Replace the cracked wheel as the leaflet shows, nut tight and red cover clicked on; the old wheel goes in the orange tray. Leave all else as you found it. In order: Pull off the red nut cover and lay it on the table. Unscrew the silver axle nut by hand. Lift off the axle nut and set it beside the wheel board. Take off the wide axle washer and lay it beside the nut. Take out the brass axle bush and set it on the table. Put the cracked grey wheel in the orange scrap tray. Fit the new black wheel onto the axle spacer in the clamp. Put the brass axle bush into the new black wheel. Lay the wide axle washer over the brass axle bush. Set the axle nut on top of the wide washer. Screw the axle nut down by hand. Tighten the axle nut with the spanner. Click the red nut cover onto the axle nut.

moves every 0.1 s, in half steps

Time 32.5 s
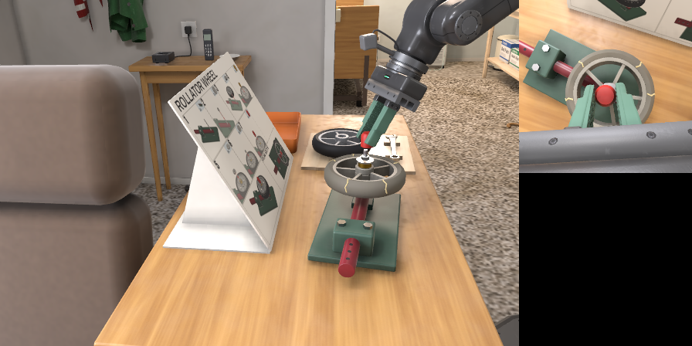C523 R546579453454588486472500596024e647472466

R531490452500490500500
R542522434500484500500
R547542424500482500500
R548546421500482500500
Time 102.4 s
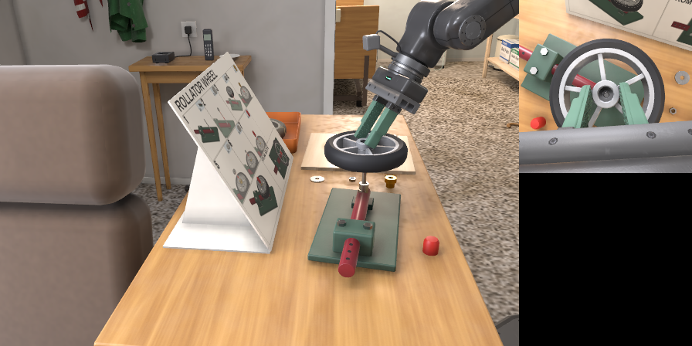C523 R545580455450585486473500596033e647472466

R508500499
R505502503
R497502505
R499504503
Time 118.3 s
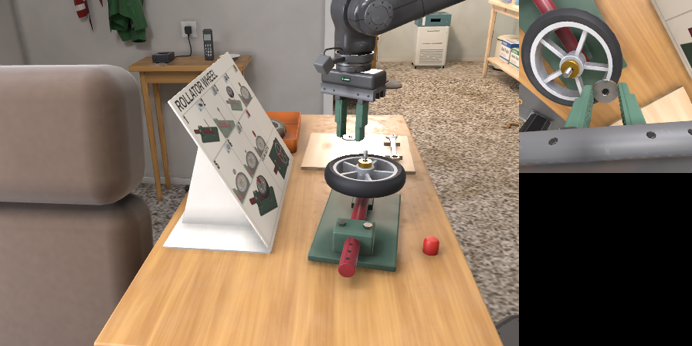C523 R542581465499600501422499562030e626485466

R534462430499468498500
R526494450499476498500
R516524472500486500500
R507524489
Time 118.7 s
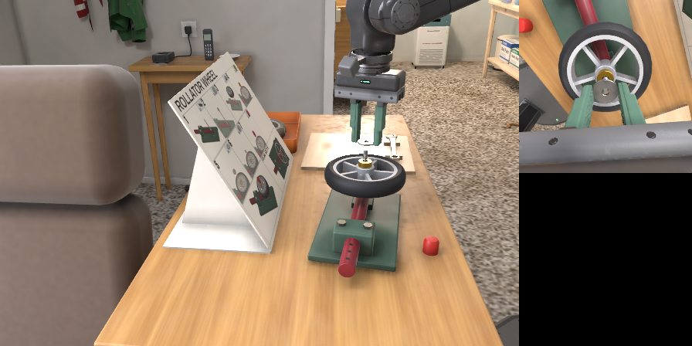C523 R547581455500600501413500549030e630482462

hold
hold
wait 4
R501500502
hold
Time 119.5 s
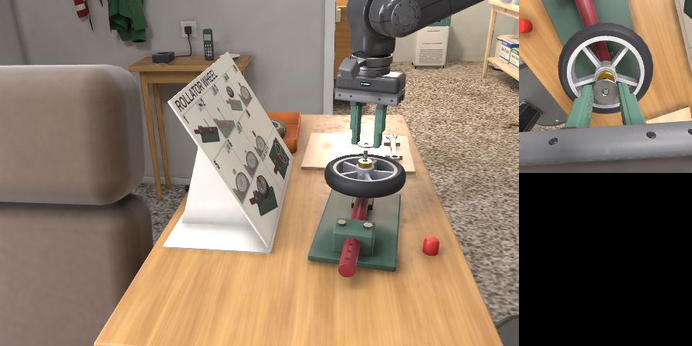C523 R547582455500600501413500549030e630483461

hold
R503498501
hold
R503500501
R502506499
R502512499
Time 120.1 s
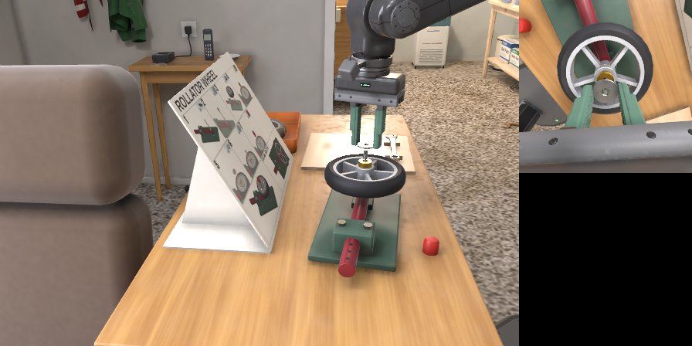C523 R547582455500600501413500549030e630483461

R502512499
R501508502
hold
hold
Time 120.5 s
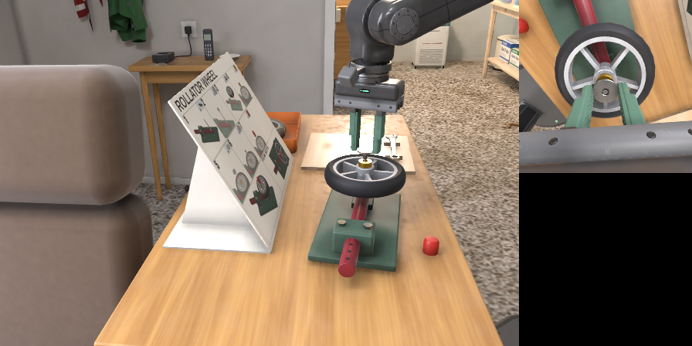C523 R546585455500600500413500549030e629483461

hold
R502510499
R502522499
R501520497
R499510496
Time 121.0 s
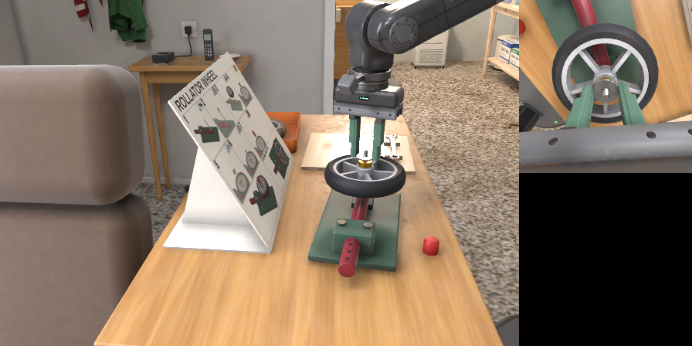C523 R546588455500600501413500549030e628485461

R504504501
R508502504
R503504503
R496502501
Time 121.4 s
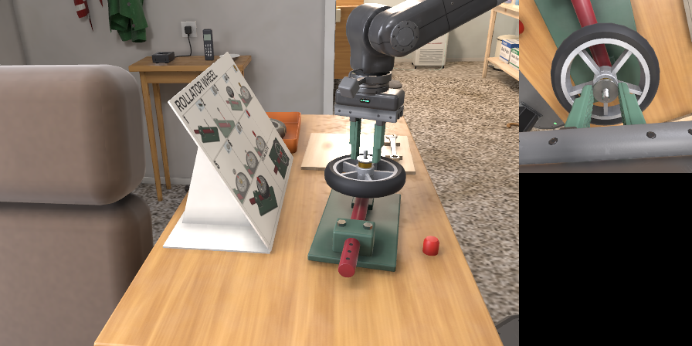C523 R547589455500600500413499549030e627485461

R498500501
R503500501
hold
hold
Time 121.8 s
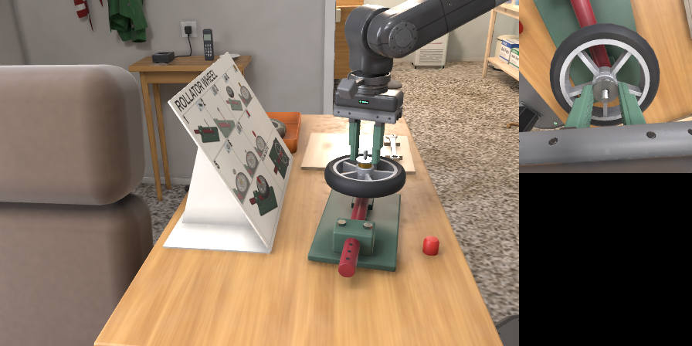C523 R546589455500600500413500549030e627485461

R503500501500500500514
hold
hold
R502498499
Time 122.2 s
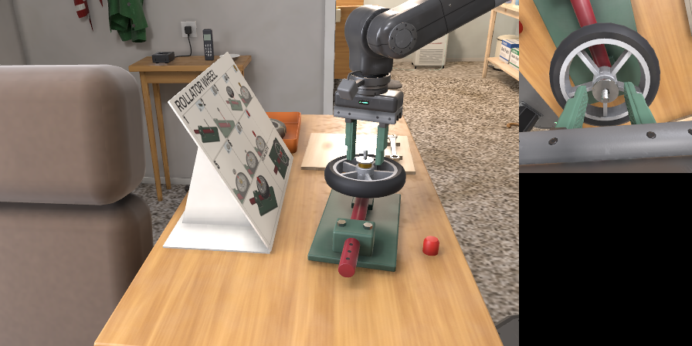C523 R546590455500600500413500549044e627485461

R502478499
R503446501
R503446522500498500500
R505480555500494500500
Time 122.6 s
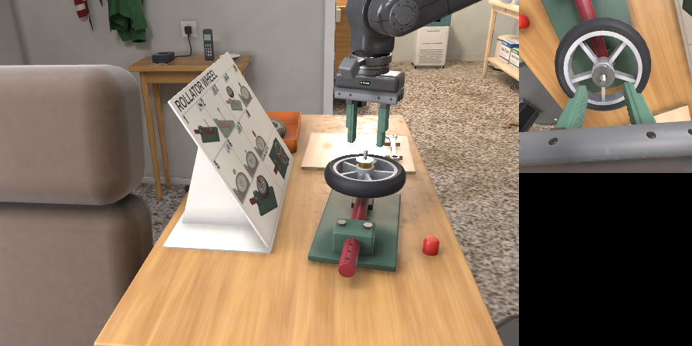C523 R547581459500600501412499548044e630482462

R502516579500494500500
R503540587500492500500
R505552589500492500500
R505554589500492500500
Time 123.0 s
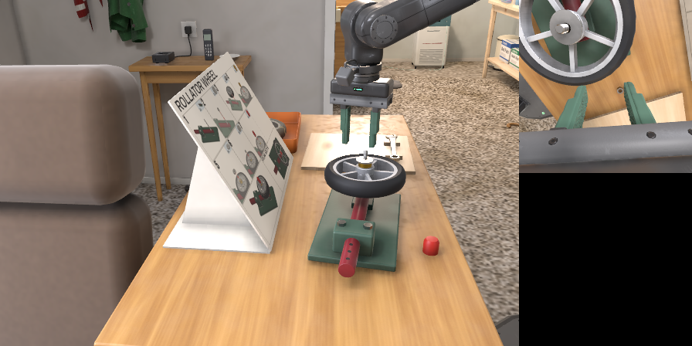C523 R547590478500600500410500543044e627484470

R505562580500492500500
R503574568500494500500
R505576547501496502500
R504570524501498502500
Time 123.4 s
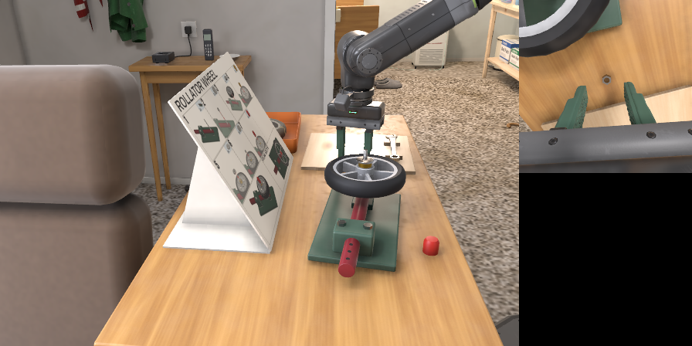C523 R548607491500600500408500539044e620489476

R503548510
R503522501
R502502499
hold
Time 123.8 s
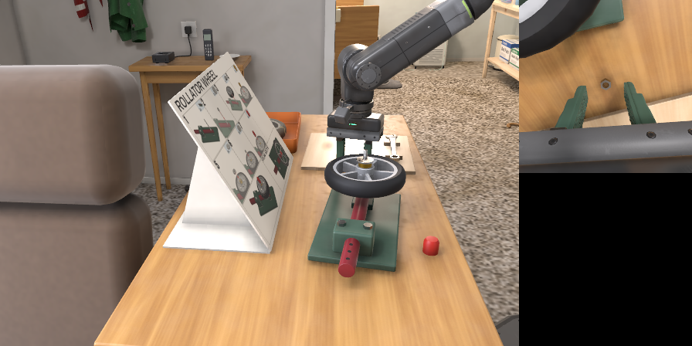C523 R548611491500600500408500539044e617492477

hold
hold
hold
R501498497
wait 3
R500510500500500500482
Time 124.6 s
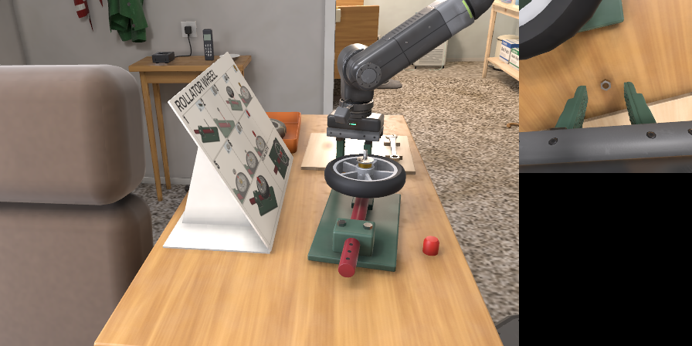C523 R548611491500600500408500539044e617492477

R500522500
R502524499500498500500
R504516499
R502506499500500500500
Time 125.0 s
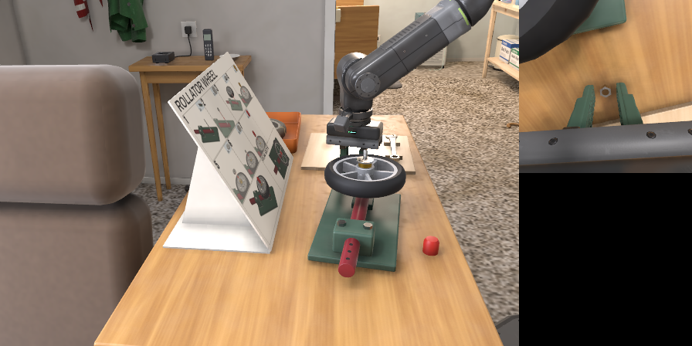C523 R548616491500600500408500538026e614494477

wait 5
R502498499500500500474
hold
hold
hold
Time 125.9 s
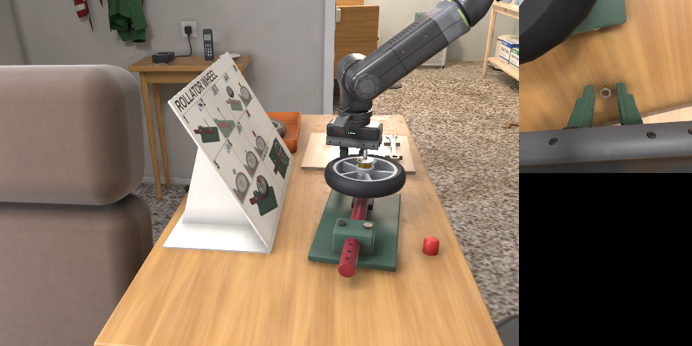C523 R547616491500600500408500538019e614494477

hold
hold
R502484499
R501458497500498500500
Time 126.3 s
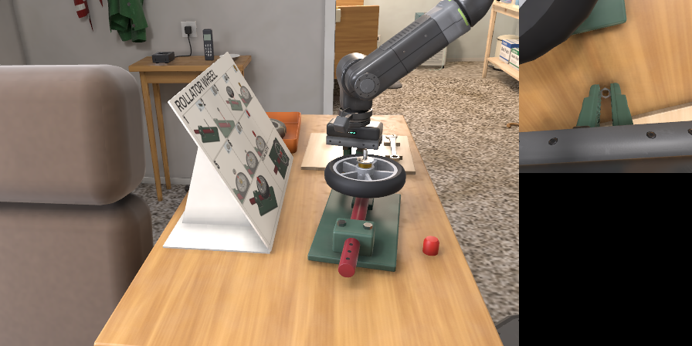C523 R547615491500600500408500538012e615494477

R501430489500492500500
R502414474500482500500
R502416460500474500500
R501430451500468500500
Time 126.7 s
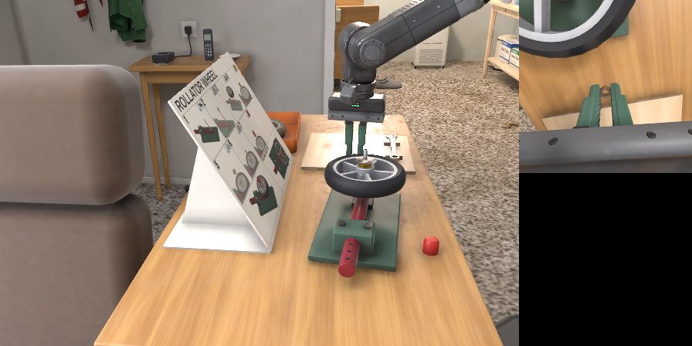C523 R547598486500600500404500526012e623487474

R500446448500464500500
R499456446500464500500
R499460446500464500500
R500462448500464500500
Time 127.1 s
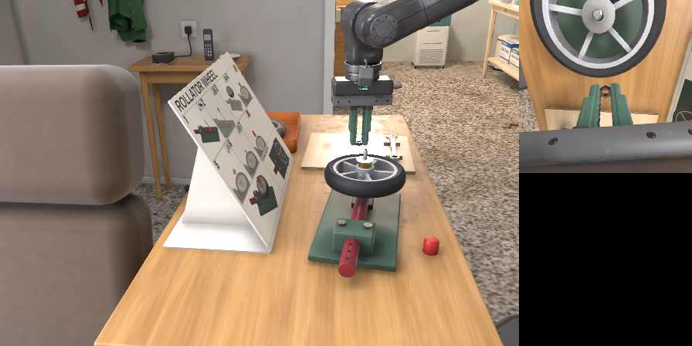C523 R547588474500600500400500499012e628483469

R500462448500464500500
R500462448500464500500
R500464448500464500500
R500466448500464500500
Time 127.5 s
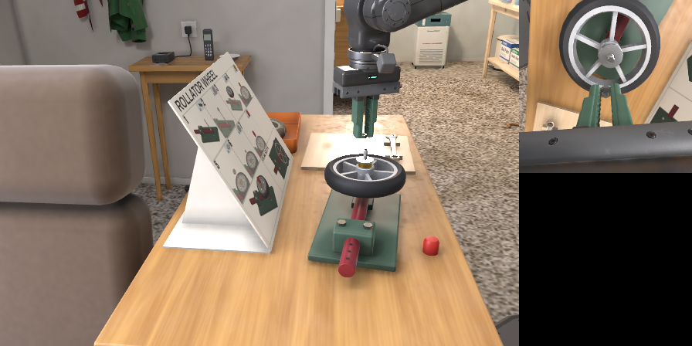C523 R547580462500600501404500471012e631482465

R500484456498470501500
R501516470498480501500
R501528483500488500500
R502516493500496500500
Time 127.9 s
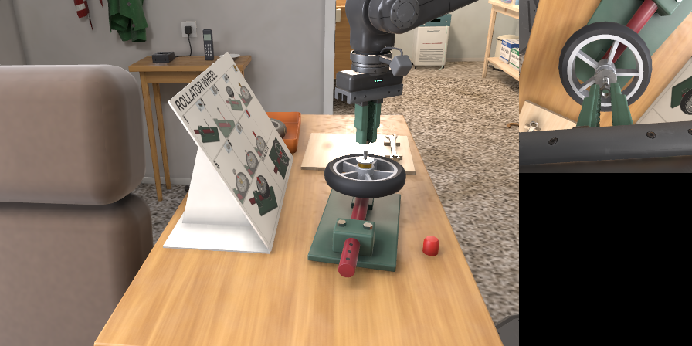C523 R546581455500600500410500455012e630483462

hold
hold
hold
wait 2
R503498503
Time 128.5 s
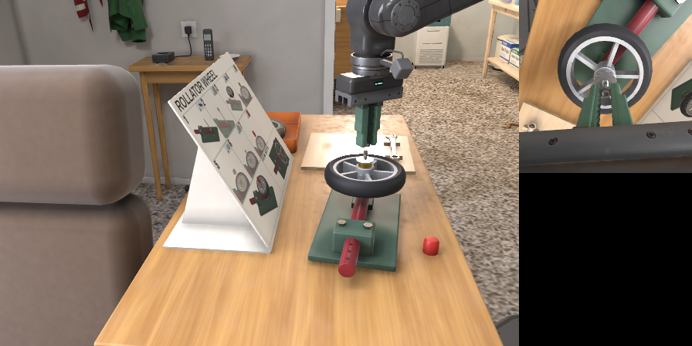C523 R547581455500600500410500455012e630483461

hold
hold
R500500500
hold
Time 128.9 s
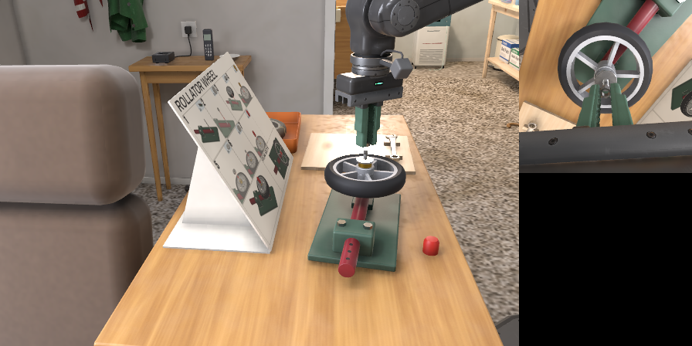C523 R546582455500600500410500456012e630483462

hold
R503506501
R502514499
R502518499
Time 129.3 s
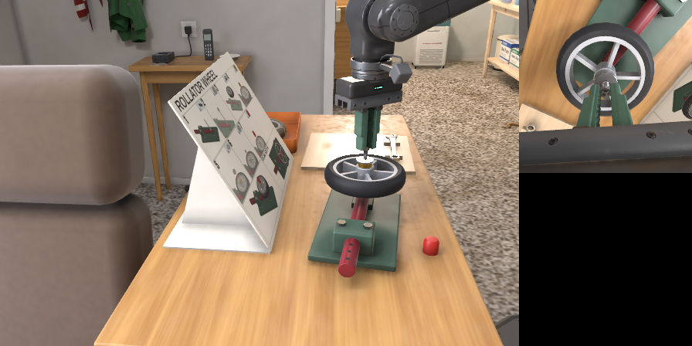C523 R546584455500600500410500456012e629483461

R502518499
R503516501
R503514501
R500508500
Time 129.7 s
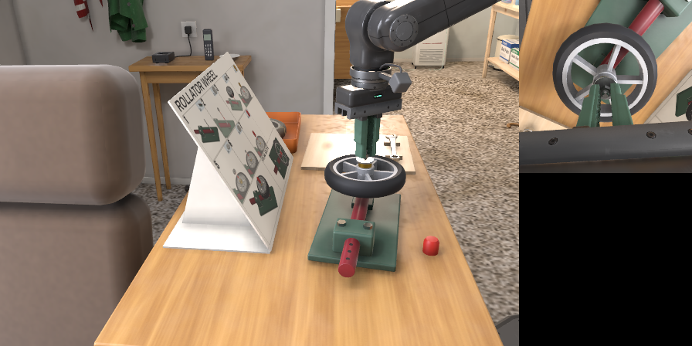C523 R547587455500600500410500455012e628484461

hold
hold
R501504502500544500500
R501504502500586500500
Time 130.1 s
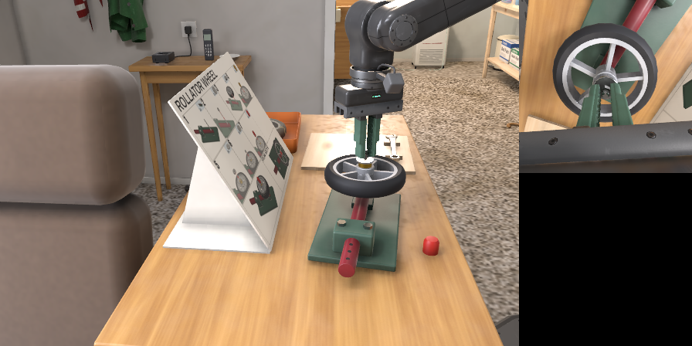C523 R546587455500600500403500477012e628484461

R503504501500602500500
R503504501500604500500
R503504501500604500500
R503504501500602500500
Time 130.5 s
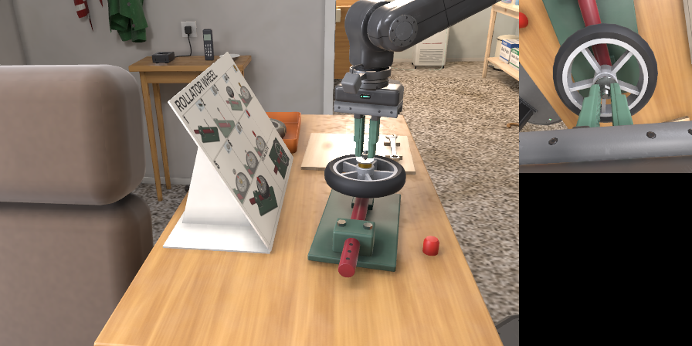C523 R546587455500600500414500551012e628484461

R503504501500602500500
R503504501500604500500
R503504501500604500500
R503504501500604500500
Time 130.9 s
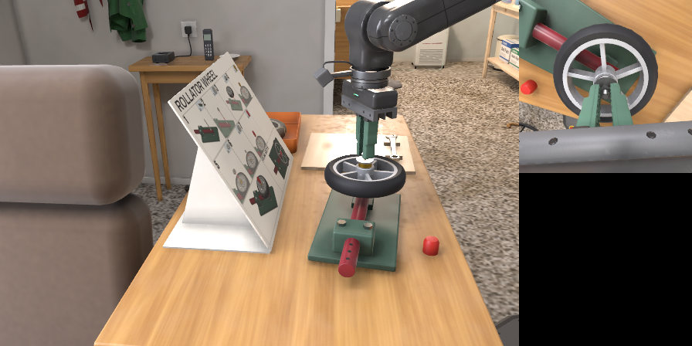C523 R546587455500600500475500597012e628484461

R503502501500604500500
R502502499500604500500
R502502499500604500500
R502502499500604500500
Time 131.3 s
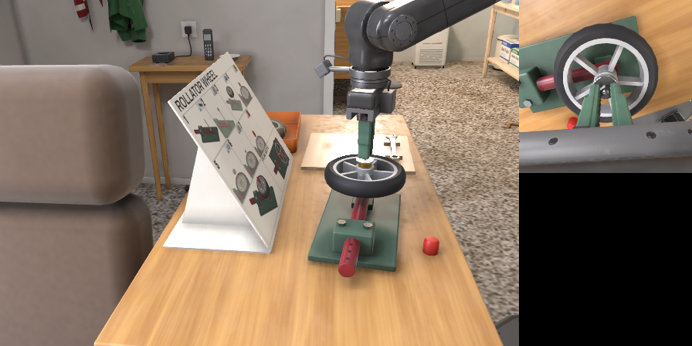C523 R546587455500600500551500586012e628484461

R502502499500604500500
R502502499500604500500
R502502499500602500500
R502502499500602500500
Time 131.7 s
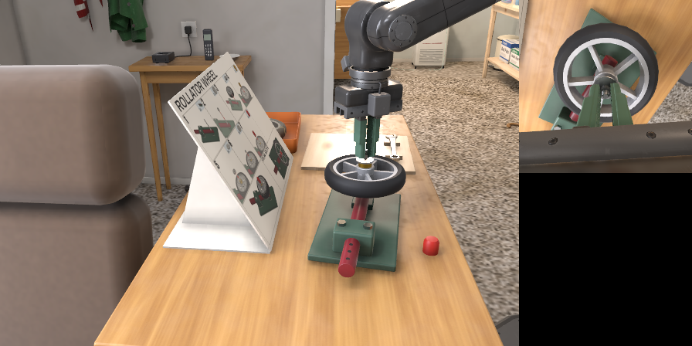C523 R546587455500600500597500526012e628484461

R502500499500604500500
R502500499500604500500
R502500499500604500500
R502500499500602500500
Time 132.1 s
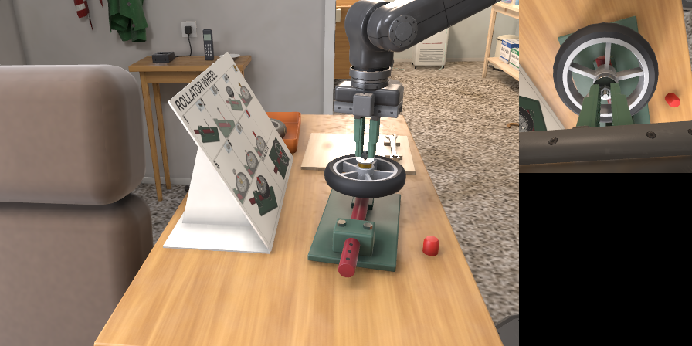C523 R547587455500600500586500449012e628484461

R502500499500602500500
R502500499500596500500
R500500500500560500500
hold
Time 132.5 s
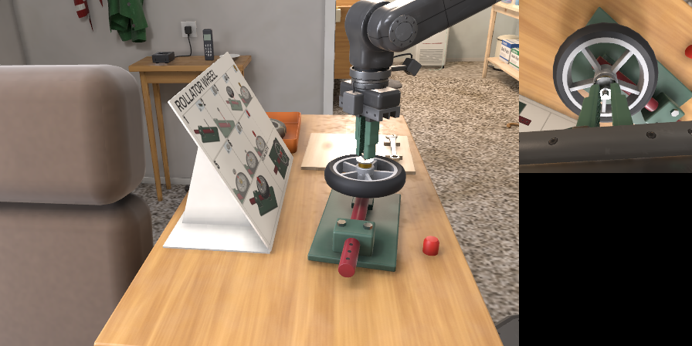C523 R547587455500600500546500411012e628484461

hold
hold
R500500500500500500510
R500500500500500500509
hold
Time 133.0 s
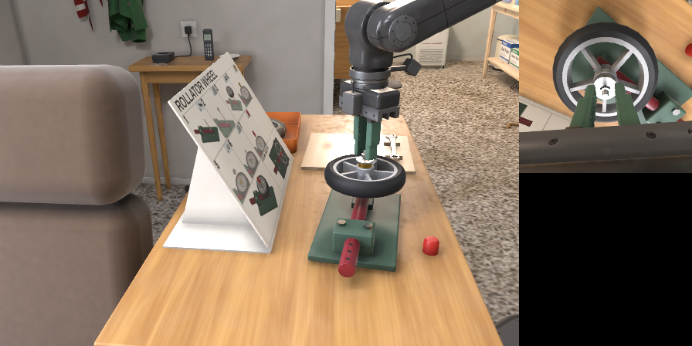C523 R546587455500600500546500411022e628484461

hold
R503496501500474500500
R503496501500432500500
R503498501500404500500
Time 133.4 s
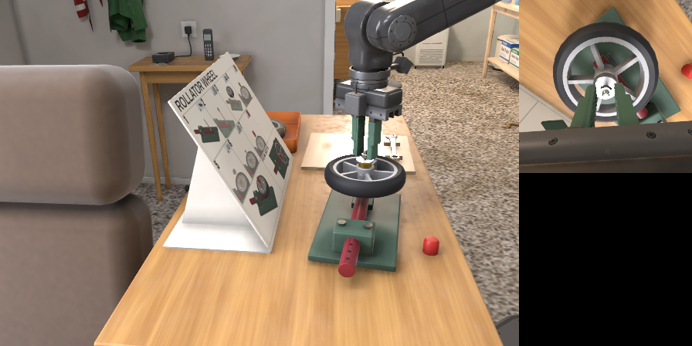C523 R546587455500600500573500432021e628484461

R503498501500396500500
R502498499500394500500
R502500499500394500500
R503500501500396500500
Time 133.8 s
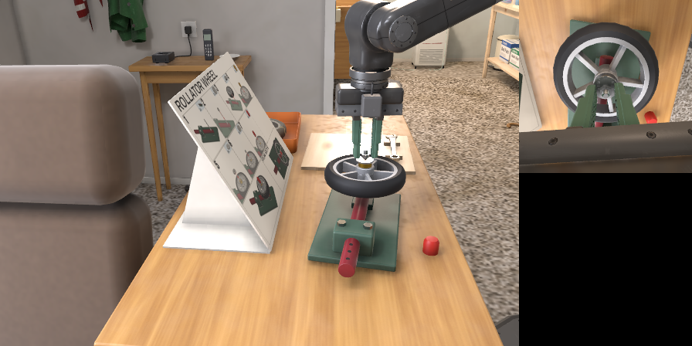C523 R546587455500600500600500505021e628484461

R503498501500396500500
R503498501500394500500
R502500499500394500500
R502500499500394500500
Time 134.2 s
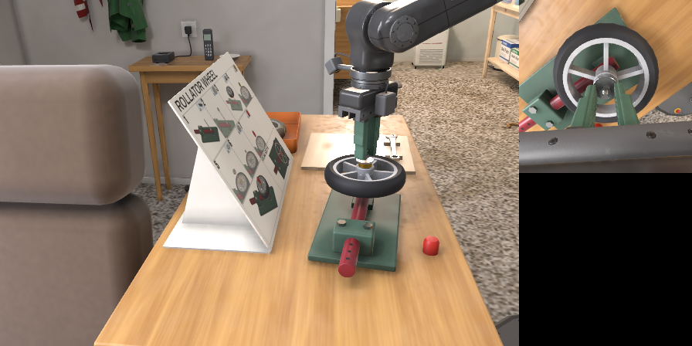C523 R546587455500600500565500576021e628484461

R503498501499394498500
R503498501499396498500
R500498500500396500500
R500498500500394500500
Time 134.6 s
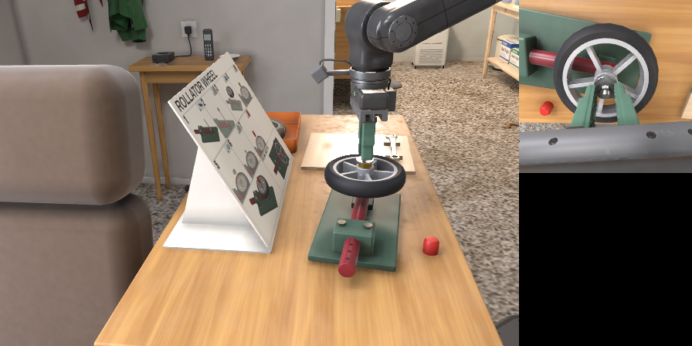C523 R546587455500600500491500600021e628484461

R503498501500394500500
R503500501500396500500
R503498501500396500500
R502498499500394500500
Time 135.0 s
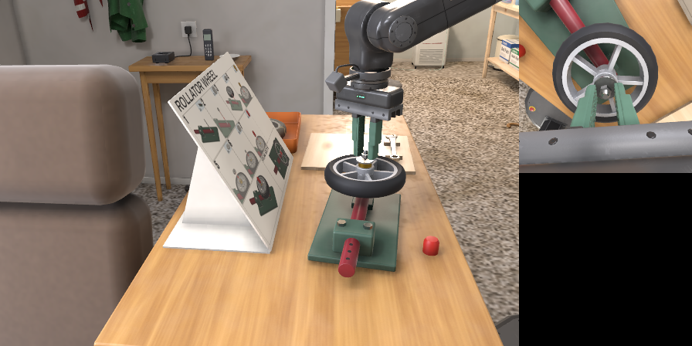C523 R547587455500600500422500562021e628484461

R502498499500394500500
R500498500500394500500
R501498502500394500500
R503500501500396500500
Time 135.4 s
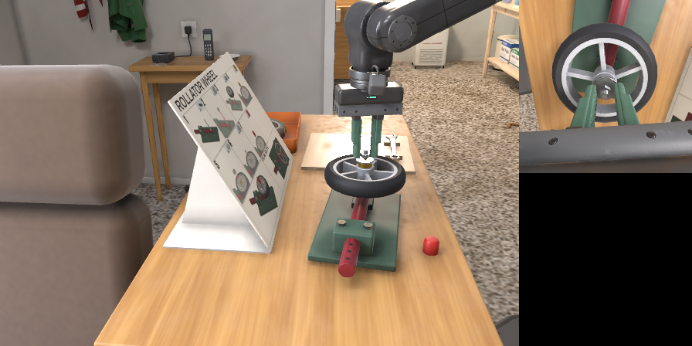C523 R546587455500600500401500487021e628484461

R503500501500396500500
R502498499500394500500
R502498499500394500500
R503498501498420501500
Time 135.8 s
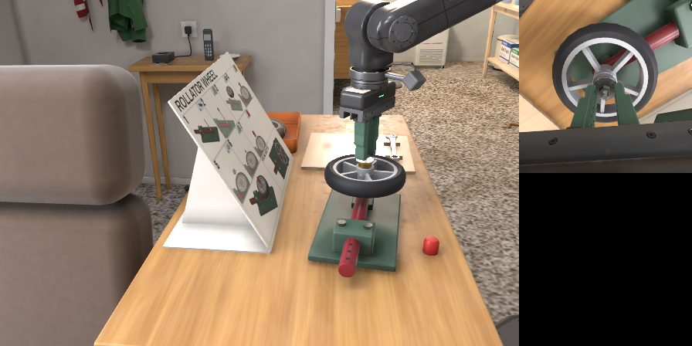C523 R546587455500600500439500421021e628484461

R503498501498462501500
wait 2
R502500499500500500479
hold
R501498502
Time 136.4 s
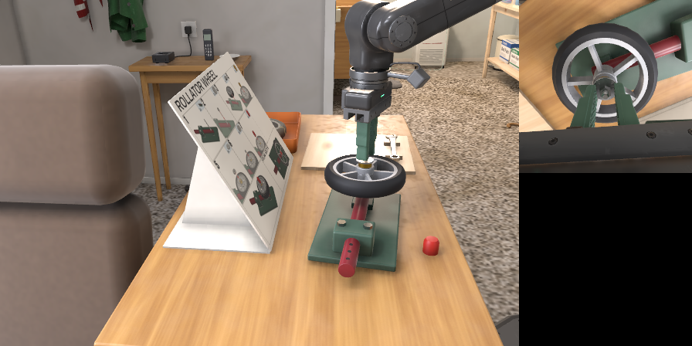C523 R547587455500600500447500415021e628484461

hold
hold
hold
R500498500500508500500
R500498500500546500500
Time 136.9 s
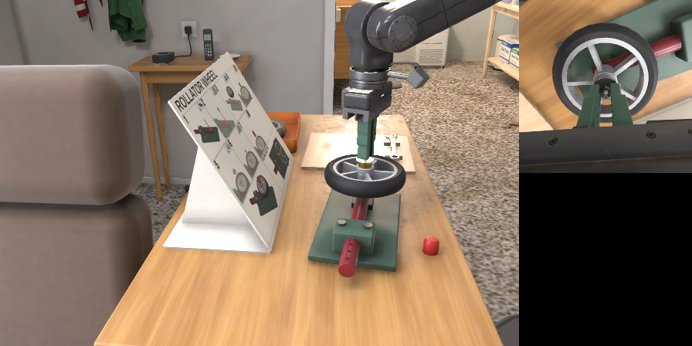C523 R547587455500600500445500417012e628485461

R501498502501584502500
R501498502501602502500
R501498502500606500500
R501498502500606500500
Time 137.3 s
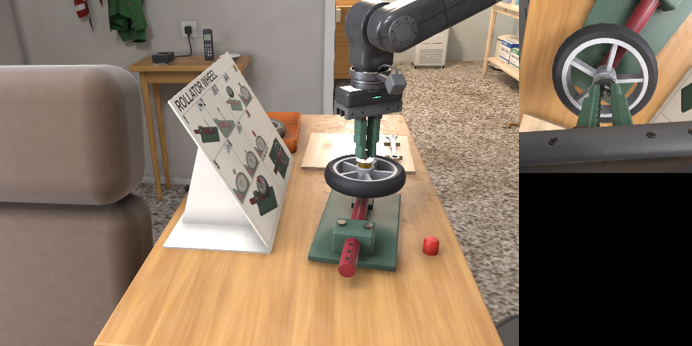C523 R546587455500600500404500473012e628484461

R503498501500606500500
R503498501500606500500
R503498501500606500500
R503498501502606499500
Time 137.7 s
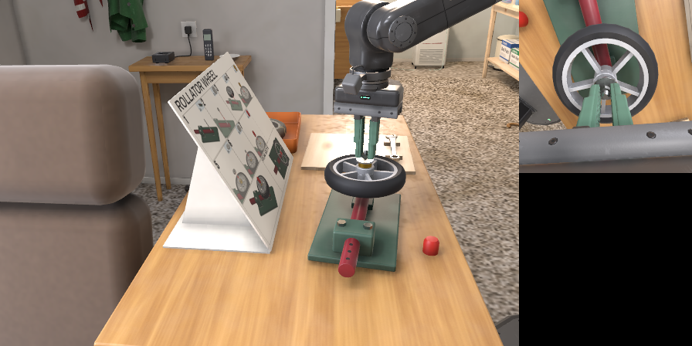C523 R546587455500600500414500551012e628484461

R503498501502606499500
R503498501500606500500
R503498501500606500500
R503498501500604500500
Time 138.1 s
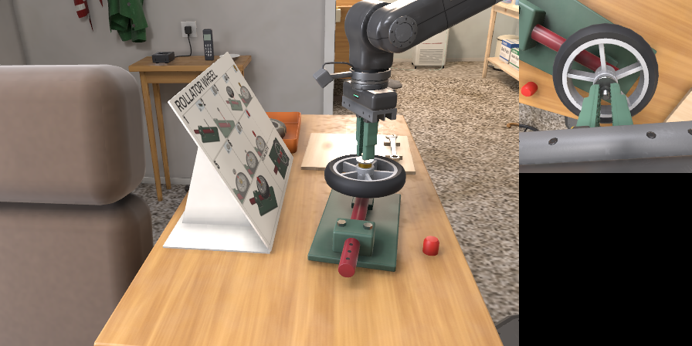C523 R546588455500600500478500597012e628484461

R503498501500604500500
R503498501500606500500
R503498501500606500500
R502498499500606500500
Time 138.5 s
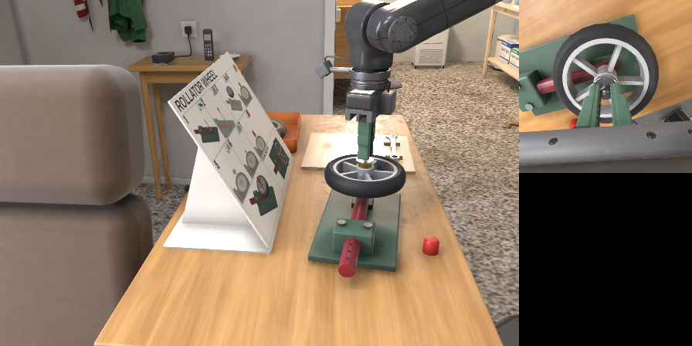C523 R546588455500600500555500584012e628484461

R502498499500606500500
R502498499500604500500
R502498499500604500500
R502498499500606500500
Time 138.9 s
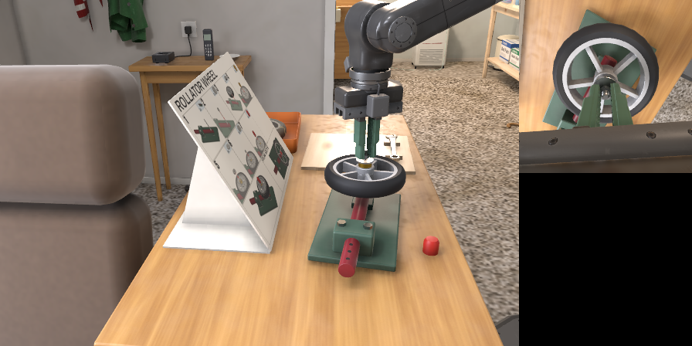C523 R546588455500600500598500519012e628484461

R502498499500606500500
R502498499500606500500
R502498499500606500500
R502498499500606500500
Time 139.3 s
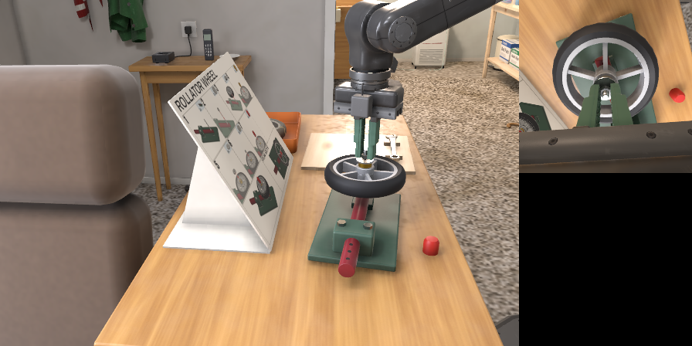C523 R547588455500600500581500442012e628484461

R500498500500598500500
R500498500500560500500
hold
hold
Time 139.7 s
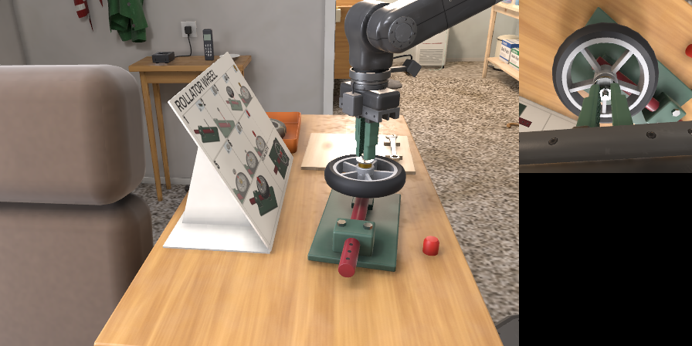C523 R547588455500600500546500411012e628485461

R500498500500500500500
hold
R500498500501500502510
R500498500501498502509
R500498500500498500500
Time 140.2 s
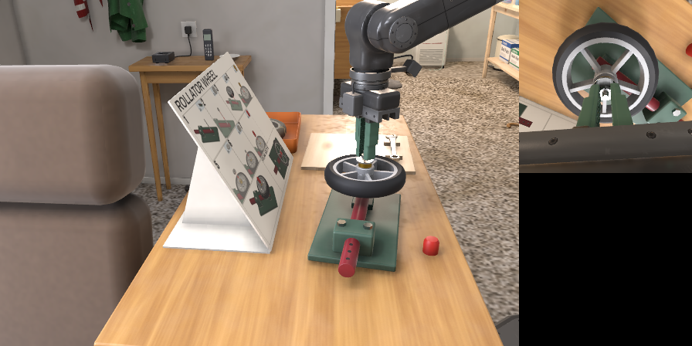C523 R547588455500600500546500411012e628484461

hold
hold
R503498501
R503498501500492500500
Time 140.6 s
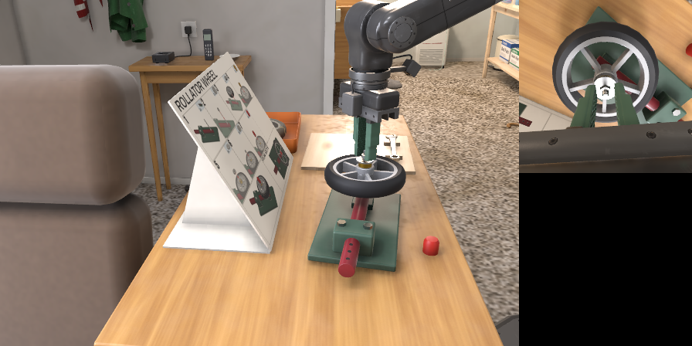C523 R546588455500600500547500412021e628485461

R503498501500456500500
R503498501500416500500
R502498499500398500500
R502498499500394500500
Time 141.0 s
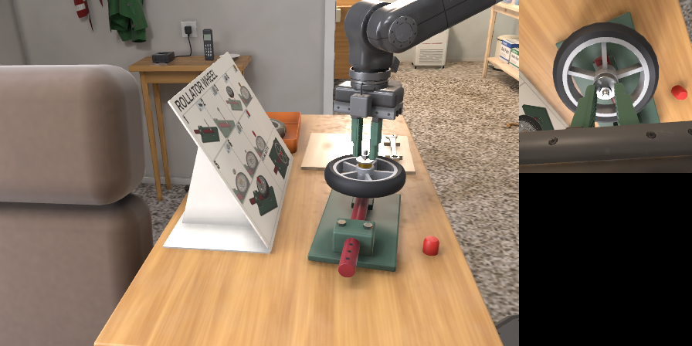C523 R546587455500600500590500456021e628484461

R503500501500394500500
R503498501500394500500
R503498501500394500500
R502498499500396500500
